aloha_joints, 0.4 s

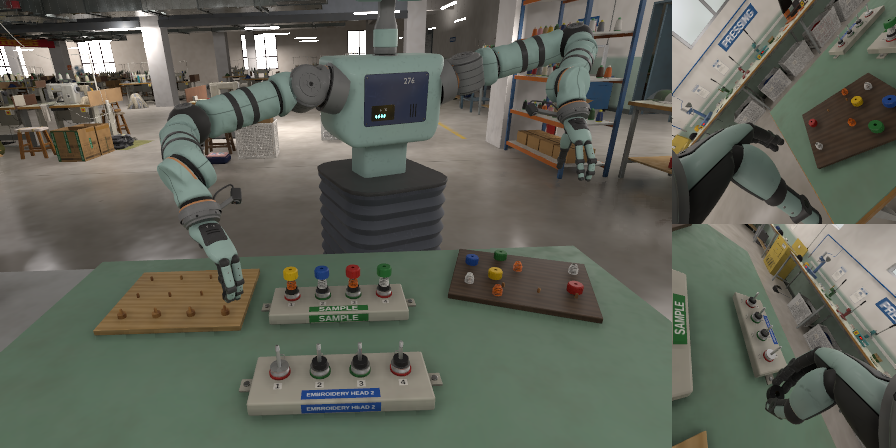R joints 21 79 -23 82 104 -54 0, 486 -515 115, 0 0 -100, 98 22 0, 15, tips 13 25 104, 20 52 106, 5 53 105. L joints 89 92 -94 130 76 -49 65, 426 259 206, 0 0 -100, -94 34 0, 81, tips 13 10 103, 18 -89 104, 3 -90 105. Torso joints 319. Base. Camera 1086 -541 457, -87 31 -37, 35 94 -3
[1.545, 1.609, -1.642, 2.275, 1.326, -0.863, 1.139, 1.00, 0.013, 0.010, 0.103, 0.018, -0.089, 0.104, 0.003, -0.090, 0.105, 0.359, 1.377, -0.395, 1.425, 1.816, -0.951, -0.004, 0.19, 0.013, 0.025, 0.104, 0.020, 0.052, 0.106, 0.005, 0.053, 0.105, 0.319, 0.000, 0.000, 0.000]

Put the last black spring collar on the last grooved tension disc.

[1.545, 1.611, -1.642, 2.277, 1.326, -0.862, 1.138, 1.00, 0.013, 0.010, 0.103, 0.018, -0.089, 0.104, 0.003, -0.090, 0.105, 0.718, 1.111, -0.547, 1.123, 1.645, -1.062, 0.072, 0.00, 0.014, 0.039, 0.100, 0.019, 0.044, 0.103, 0.005, 0.048, 0.103, 0.319, 0.000, 0.000, 0.000]
